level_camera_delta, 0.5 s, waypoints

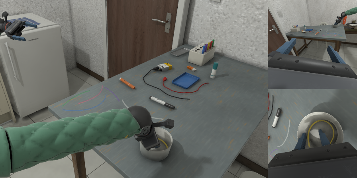R 101 600 586, 36 82 45, 29 36 -89, 43. L -591 441 1250, 96 7 -28, -29 36 -89, 110. Camera 636, 2 54 84, 100 -4 0

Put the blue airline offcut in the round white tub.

R490448506499501500500 L500500500500500500500
